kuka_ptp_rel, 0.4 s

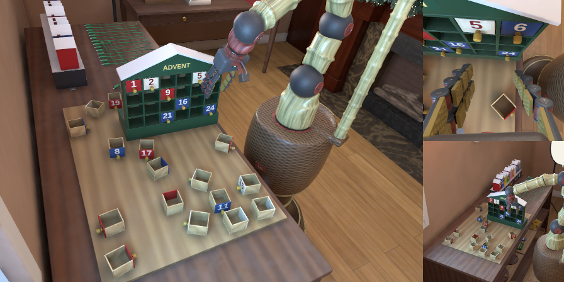R joints 5 -18 28 106 -26 70 110, 403 -147 235, -11 -41 -91, -97 25 0, 59. Torso joints 140. Camera 1095 444 778, -58 -48 -65, -70 70 11

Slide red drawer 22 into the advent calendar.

PTP_REL {A1 -8.83, A2 -5.85, A3 5.39, A4 10.65, A5 -5.04, A6 -15.00, A7 -7.73}
